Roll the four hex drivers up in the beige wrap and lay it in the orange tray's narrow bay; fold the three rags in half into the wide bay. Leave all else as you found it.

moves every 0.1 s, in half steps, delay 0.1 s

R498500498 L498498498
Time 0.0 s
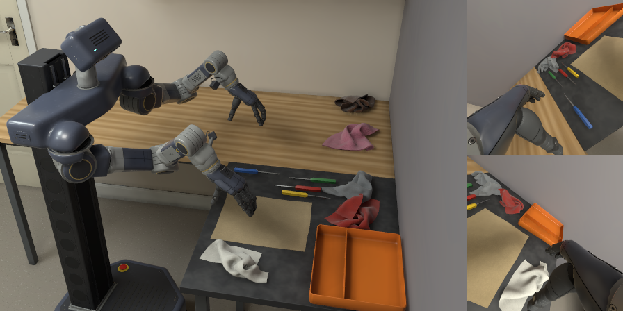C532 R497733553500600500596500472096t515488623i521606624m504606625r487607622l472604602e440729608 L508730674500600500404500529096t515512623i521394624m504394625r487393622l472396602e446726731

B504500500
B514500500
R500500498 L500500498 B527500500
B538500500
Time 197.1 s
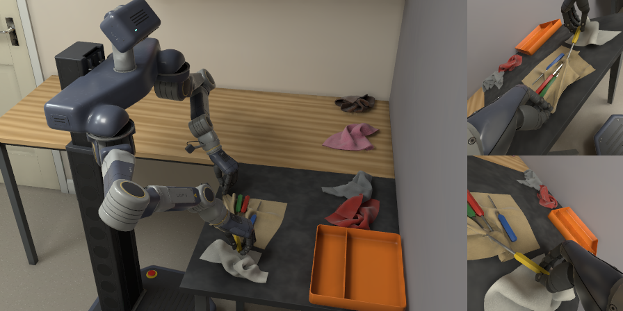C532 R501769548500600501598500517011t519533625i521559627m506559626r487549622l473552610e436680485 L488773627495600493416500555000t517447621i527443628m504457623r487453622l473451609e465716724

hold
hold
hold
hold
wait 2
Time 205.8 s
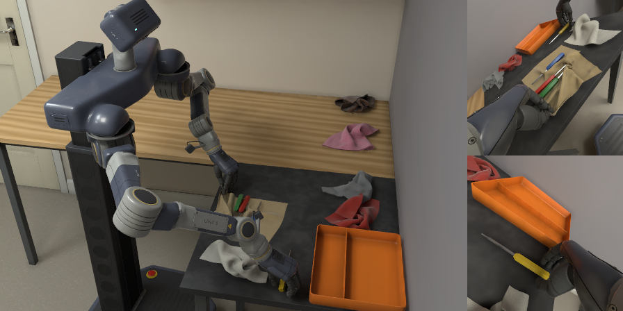C532 R532775515502600506598500478028t515526625i521568626m504568626r487568622l473570610e443687487 L488773627495600493416500555000t517447621i526446627m504457623r487453622l473451609e465715724

R496464504
R496468506
R496470504
R494474506
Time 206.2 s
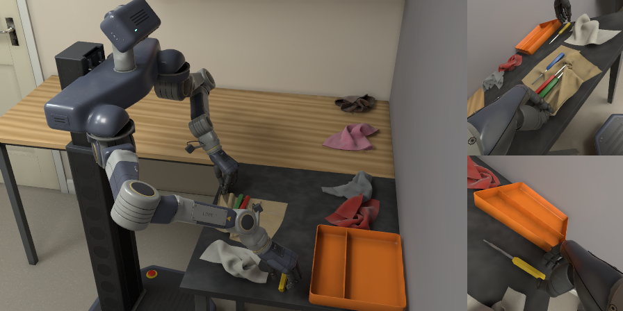C532 R531769516502600506598500478028t515526625i521568626m504568626r487568622l473570610e442681487 L488773627495600493416500555000t517447621i526446627m504457623r487453622l473451609e465715724

R489476511500498500500
R487478515500494500500
R482480523500490500500
R477480532500488500500e494474502
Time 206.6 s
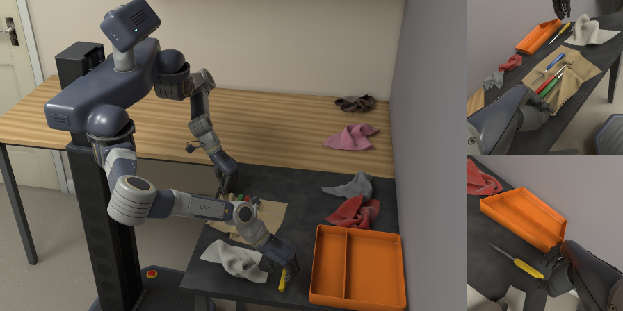C532 R529764518502600506598500480028t515526625i521568626m504568626r487568622l473570610e440678487 L488773627495600493416500555000t517447621i526446627m504457623r487453622l473451609e465715724

R473480540500484500500e494474502
R468482548500478500500
R464484553500474500500
R459484559498472500500
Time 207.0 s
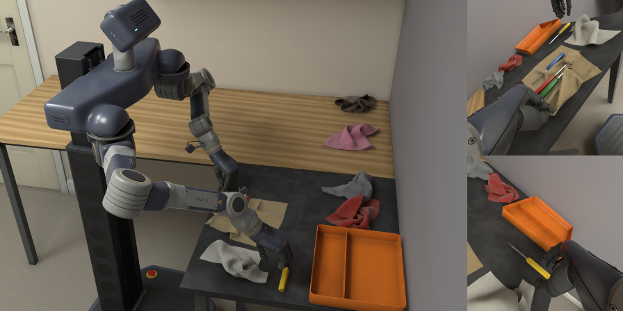C532 R524759527501600506600499493028t515526625i521568626m504568626r487568622l473570610e438673487 L488773627495600493416500555000t517447621i526446627m504457623r487453622l473451609e465715724

R455486567500470500500e488502497
R453488571500468500500e490506497
R450490574500464502500e502496502
R452490575500464502500e510488505
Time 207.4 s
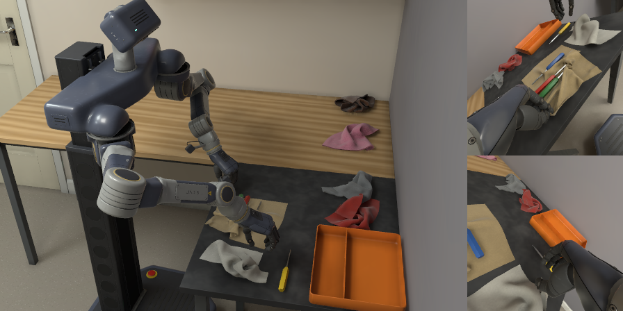C532 R514757541500600505599499515028t515526625i521568626m504568626r487568622l473570610e435672486 L488773627495600493416500555000t517447621i526446627m504457623r487453622l473451609e465716724

R468494548500478500500e508492505
hold
hold
hold
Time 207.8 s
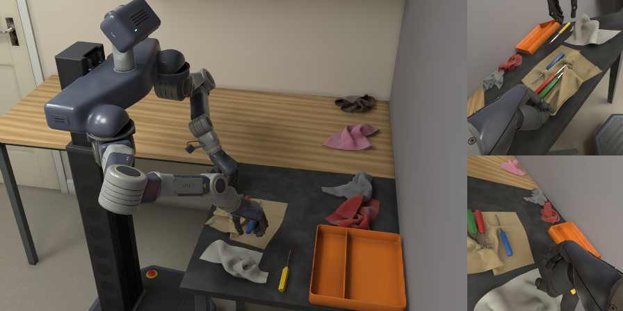C532 R508755551499600505595500532028t515526625i521568626m504568626r487568622l473570610e436670487 L488773627495600493416500555000t517447621i526446627m504457623r487453622l473451609e465716724

hold
hold
Lt500492496i494516494m500499500r500498500l499498500
L498502500t499504500i495507497m500491502r500492500l500495500
Lt499519503i496495499m499483503r499485500l499485500
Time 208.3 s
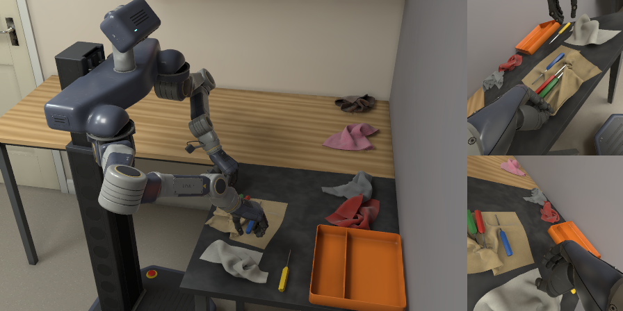C532 R508755551498600505595500532028t515526625i521568626m504568626r487568622l473570610e436670487 L488773627495600493416500555000t516448621i526445627m504457623r487452622l473450609e465716724

L498502500t499524503i498489499m499477504r500484500
L498502502t499528505i497489499m500478504l500488500
Lt500516502i498492499m500490500l501493500
Lt500504500i499498499m500498499
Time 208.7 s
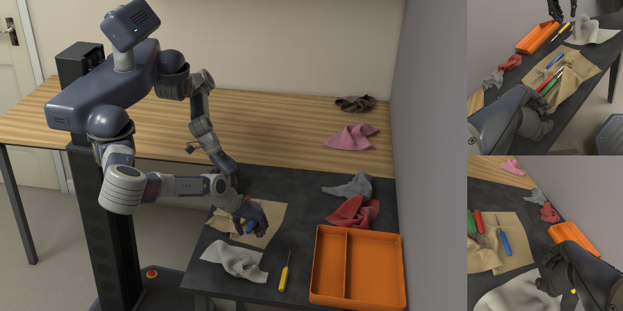C532 R508755551498600505595500532028t515526625i521568626m504568626r487568622l473570610e436670487 L488774627495600493416500555022t515472624i521435626m504434626r487435622l472434609e465716724

Lt500498500m500501500r500499500
Li500501500
hold
R498500504t500499500i500501500m500501500r500502500l500502500 L500498500t500502500i500497501m500497500r500497500l500497500
R493504512500504500500 L500488502m500497500
R490506521500510500500 L500480504i500498500
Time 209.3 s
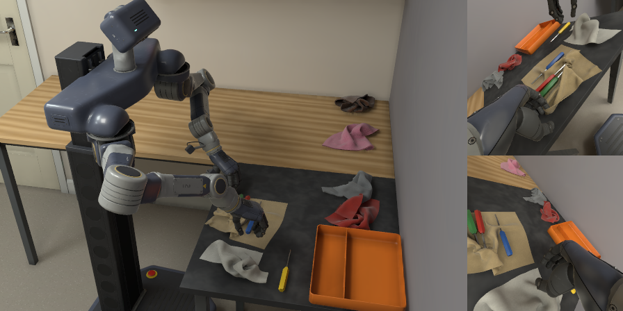C532 R508755551498600505595500532028t515525625i521568626m504569626r487568622l473571610e436671487 L489774627495600493416500555024t515472625i521434625m504434625r487433622l473431609e465716724

R488508525500512500500 L500476504
R488510525502512500500 L502476502
R488510525502510500500 L502480502
R488510525500510500500 L502482500
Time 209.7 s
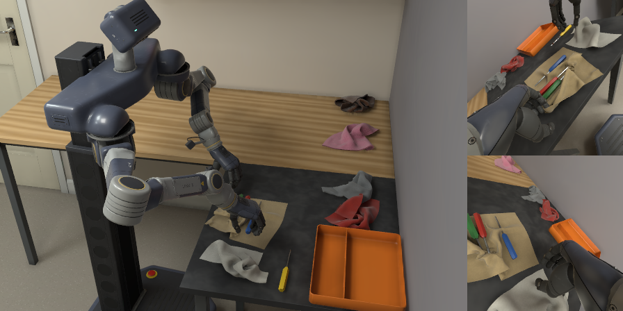C532 R506757555498600505597500525029t515525625i521569626m504569626r487570622l473572610e438679486 L489769628495600493416500555028t515474625i521432625m504431625r487431622l473429609e466713725

R488512523500512500500 L504486500
R486512525502512500500 L506490498
R486514527502512498500e518534505 L515492493502496498500
R484516527500512498500e521538510 L523494486504490498500
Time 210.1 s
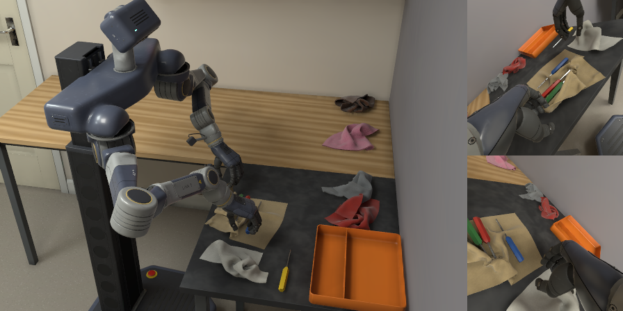C532 R503760561499600507599500515029t515525625i521569626m504569626r487570622l473572610e441687487 L490766628495600493416500555028t515474625i521432625m504431625r487431622l473429609e467712725

R484516529500514498500 L538494477506484496500
R484516531502514498500 L548496470508480495500
R484516529502514498500 L551496466508478495500
R484518525500512498500 L547496467508478495500
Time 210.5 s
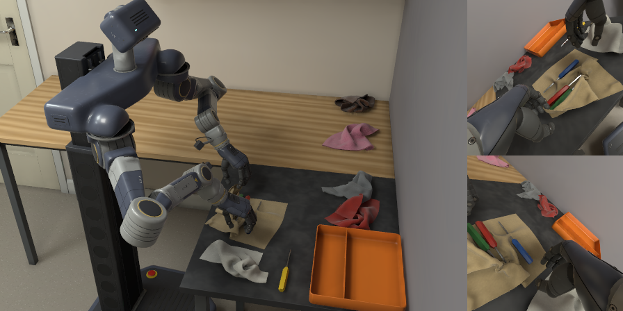C532 R500764568501600508600498505029t515525625i521569626m504569626r487570622l473572610e446697489 L499765623498600497411500545028t515474625i521432625m504431625r487431622l473429609e477723715

R486518521500508498500 L536498475508482495500
R491516513500506498500 L526498480506488496500
R493516508 L513500489502494498500
R496516504 L502502494
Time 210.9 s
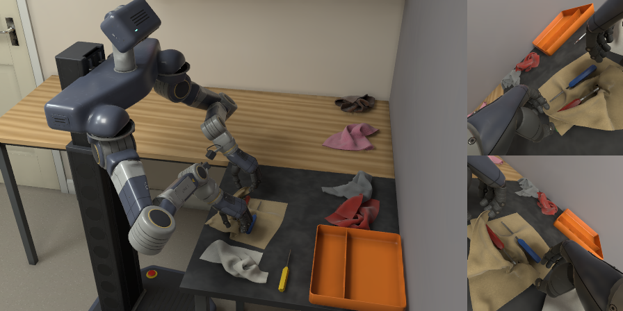C532 R498767572503600508600497498029t515525625i521569626m504569626r487570622l473572610e449706493 L507764618501600503406500533028t515474625i521432625m504431625r487431622l473429609e486732701

R498514502 L500504498
R498514502 L500508498
R498514502e504502502 L498510498
R498514502 L498512498
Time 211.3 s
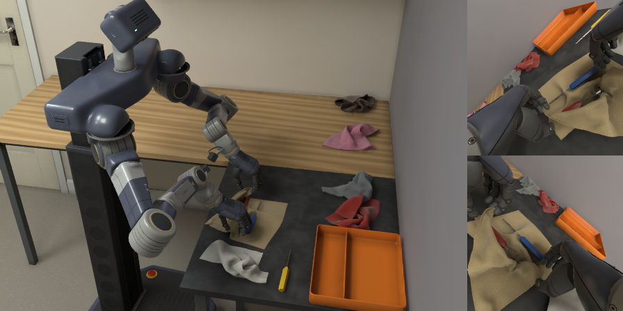C532 R498771572503600508600497498029t515525625i521569626m504569626r487570622l473572610e448709494 L508765617501600503405500532028t515474625i521432625m504431625r487431622l473429609e487732700

R498514502 L498514498
R498514502 L498516500e500496502
R498514500 L498518500e500496504
R498512500 L500516500
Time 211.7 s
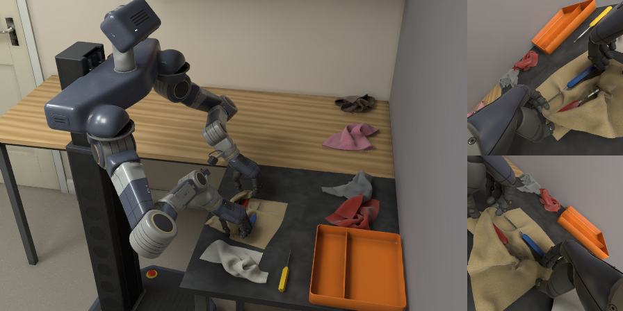C532 R498775573503600508600497498029t515525625i521569626m504569626r487570622l473572610e449710494 L508769616501600503405500532028t515474625i521432625m504431625r487431622l473429609e486733701

R498506500 L498510500
R498502500
hold
hold
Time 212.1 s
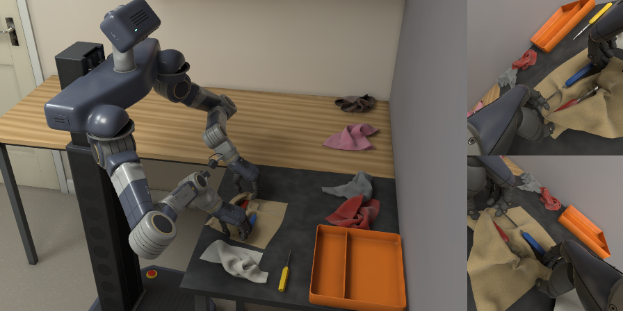C532 R498776573503600508600497498029t515525625i521569626m504569625r487570622l473572610e448711494 L508771616501600503405500532027t515474625i521432625m504431625r487431622l473429609e486733701

hold
Rt500506500i500494500m500495500r500494500l500495500 Lt501501500
hold
Rt500507500i500494500m500495500r500494500l500495500
Rt500506500i500494500m500495500r500494500l500494500
Rt500506500i500494500m500495500r500494500l500494500
